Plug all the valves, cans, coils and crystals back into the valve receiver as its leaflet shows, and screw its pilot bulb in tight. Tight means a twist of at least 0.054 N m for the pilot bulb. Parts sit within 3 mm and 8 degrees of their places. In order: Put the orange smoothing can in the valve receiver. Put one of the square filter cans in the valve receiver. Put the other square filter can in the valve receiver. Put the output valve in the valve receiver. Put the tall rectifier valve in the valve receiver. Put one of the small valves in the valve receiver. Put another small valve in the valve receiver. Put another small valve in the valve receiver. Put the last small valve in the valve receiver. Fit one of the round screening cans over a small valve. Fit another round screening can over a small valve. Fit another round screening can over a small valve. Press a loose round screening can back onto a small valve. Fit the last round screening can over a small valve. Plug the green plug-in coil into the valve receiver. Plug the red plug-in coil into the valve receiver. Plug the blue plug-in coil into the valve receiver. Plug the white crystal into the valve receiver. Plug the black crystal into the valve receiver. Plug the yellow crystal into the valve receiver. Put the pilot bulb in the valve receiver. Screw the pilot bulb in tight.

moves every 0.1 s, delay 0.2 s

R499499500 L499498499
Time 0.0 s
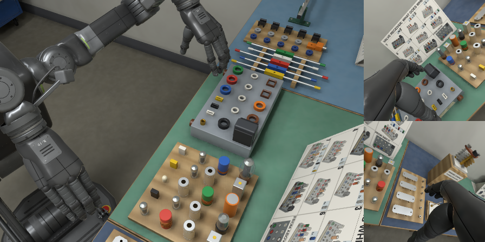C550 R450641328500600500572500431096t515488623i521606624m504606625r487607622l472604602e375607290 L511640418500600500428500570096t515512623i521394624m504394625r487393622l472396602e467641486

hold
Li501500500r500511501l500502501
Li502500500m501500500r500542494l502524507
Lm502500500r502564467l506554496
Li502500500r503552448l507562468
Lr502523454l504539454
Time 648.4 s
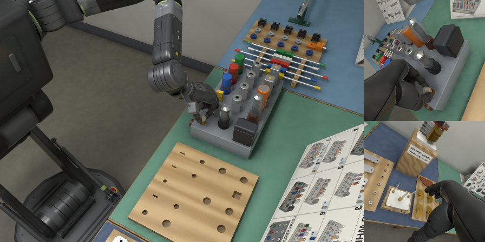C550 R419641276500600500572500431096t515488623i521606624m504606625r487607622l472604602e326615281 L515686407500600500411500455002t516466624i516442625m507455563r490457556l478459551e487612471

L500499500t500480492i503518493
hold
hold
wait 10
L500499501500502500500
L500499501500503500500t499480492i504519492
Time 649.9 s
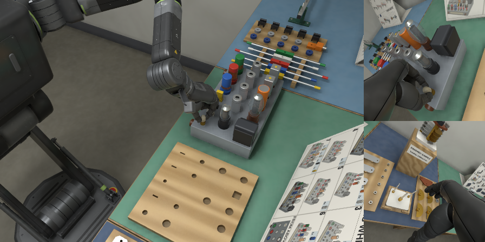C550 R419641276500600500572500431096t515488623i521606624m504606625r487607622l472604602e326615281 L515686407500600500409500459002t516465624i516442625m507455563r490457556l478459551e487612472

L500499501500504500500
L500499501499503500500
hold
L500499500500501500500
hold
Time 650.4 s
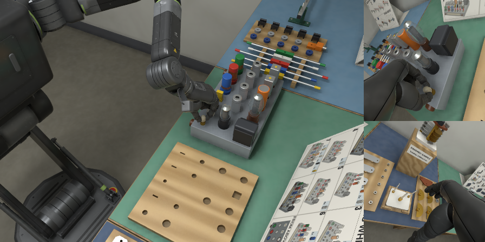C550 R419641276500600500572500431096t515488623i521606624m504606625r487607622l472604602e326615281 L515686408500600500407500463002t516465624i519442626m507455563r490457556l478459551e487613474

hold
hold
hold
hold
hold
hold
hold
Lt500480492
hold
hold
hold
hold
hold
hold
hold
Lt501480492
hold
hold
hold
hold
hold
hold
hold
hold
hold
Lt502480493
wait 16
Lt503479492i500518492
hold
hold
hold
hold
L500499500499501500500
L500499499499502500500
L500499499500502500500
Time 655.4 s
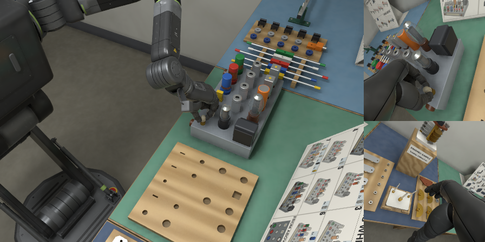C550 R419641276500600500572500431096t515488623i521606624m504606625r487607622l472604602e326615281 L515686407500600501407500464002t518466624i518442625m507455563r490457556l478459551e487613474

L500499500500502500500
hold
hold
hold
hold
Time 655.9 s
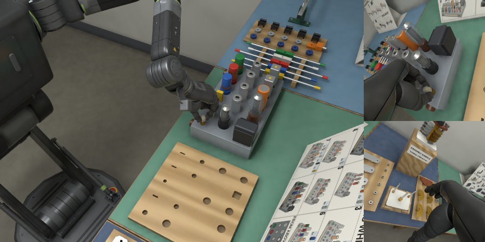C550 R419641276500600500572500431096t515488623i521606624m504606625r487607622l472604602e326615281 L515686408500600500406500467002t518465624i518442625m507455563r490457556l478459551e486613474

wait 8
L500499499500503500500
L500499499500505500500
L500498500500507500500
L500499500500506500500
L500499499500504500500
hold
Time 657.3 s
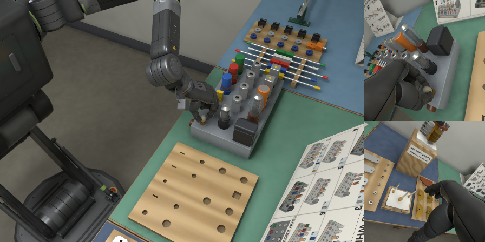C550 R419641276500600500572500431096t515488623i521606624m504606625r487607622l472604602e326615281 L515686408500600500403500474002t519466624i518442625m507455563r490457556l478459551e486613476

Lt501479492i501518493
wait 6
Lt501480493
hold
hold
hold
hold
hold
L500499501499503500500e498497502
Re501501500 L500499501499505500500
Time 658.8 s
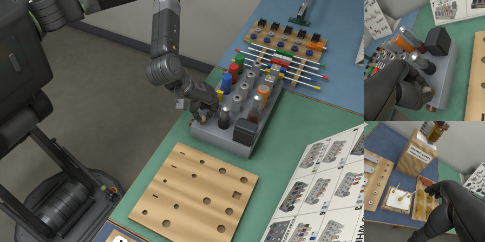C550 R419641276500600500572500431096t515488623i521606624m504606625r487607622l472604602e326615281 L515686407500600501403500475002t517465624i516441625m507455563r490457556l478459551e486613476

L500499501500507500500t500480492e498499506
L500498500500507500500
hold
hold
hold
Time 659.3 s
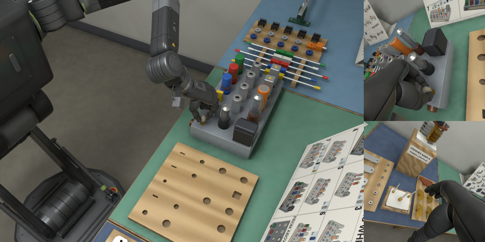C550 R419641276500600500572500431096t515488623i521606624m504606625r487607622l472604602e326615281 L515686407500600500401500484001t518465624i516441626m507456563r490457556l478459551e485612479

Lt498481492i503519492
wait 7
Lt497480492
hold
hold
L500499501500501500500
L500499501500503500500
L500499501500504500500
L500499501500504500500
Lt496481492i504519492
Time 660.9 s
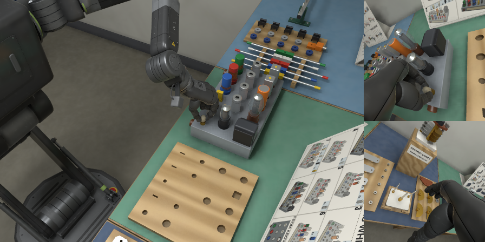C550 R419641276500600500572500431096t515488623i521606624m504606625r487607622l472604602e326615281 L515686407500600500401500487002t517465624i516441625m507456563r490457556l478459551e485612480

hold
L500499501500501500500
hold
hold
Lt498488496i500511496
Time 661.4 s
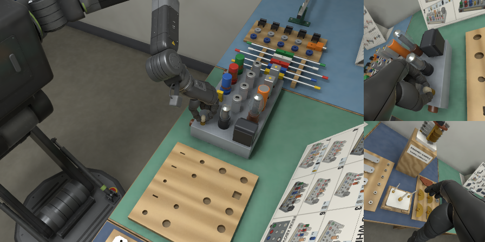C550 R419641276500600500572500431096t515488623i521606624m504606625r487607622l472604602e326615281 L515686407501600500401500489002t516465624i519442625m507455563r490457556l478459551e485612480

Lt501498500i500501500
Lt502501500i500499500
Lt501502500i500498500
Li499498500
Lt500502500i500497500
Lt500503500i500496500
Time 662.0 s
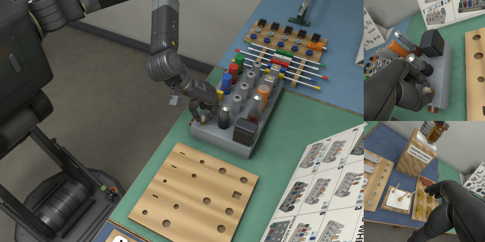C550 R419641276500600500572500431096t515488623i521606624m504606625r487607622l472604602e326615281 L515685407501600500401501489005t517468624i519440625m507455563r490457556l478459551e484612480

hold
Lt499502500i499498500m500501504r500502502l500501502
Li498499500m500501507r500502506l500502505
Li497499500m500502507r500500505l500501504
Lt499501500m500500506r500501503l500501503
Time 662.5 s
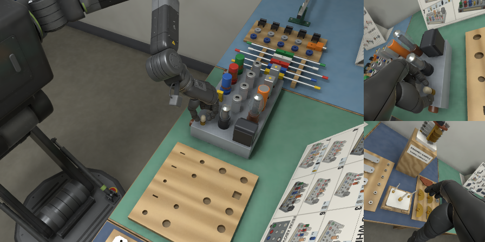C550 R419641276500600500572500431096t515488623i521606624m504606625r487607622l472604602e326615281 L515686408500600500401500489010t517471624i518436625m507456565r490459557l478459552e484612481

Lm500500504r500500502l500500502
Lr500500502
Lm500500502r500500502l501500502
Lr500500502
L499495500r500500502l500500502
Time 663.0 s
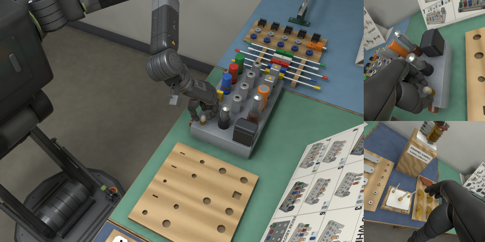C550 R419641276500600500572500431096t515488623i521606624m504606625r487607622l472604602e326615281 L515686408500600500401500489011t516472624i516435626m507457573r490459563l478460557e484612480

L499490500r500500502l500500502
L499484500
L499480500r500501501
L497477500
L495475501
L492475502e496488504
